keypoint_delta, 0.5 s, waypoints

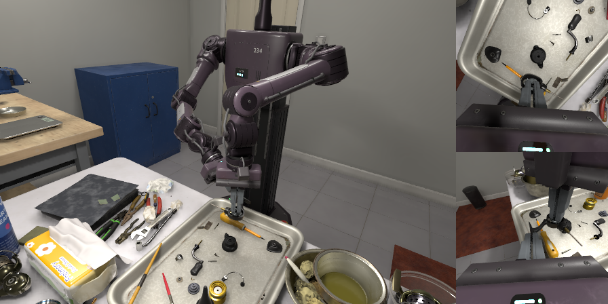R 49 446 649, 58 47 -66, -75 0 -66, 3. L 43 434 570, 0 100 -6, -100 0 4, 4. Camera 526, 2 43 90, 100 -5 0

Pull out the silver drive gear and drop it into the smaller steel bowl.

R500500500496500497503500503 L500493499504500500495500500
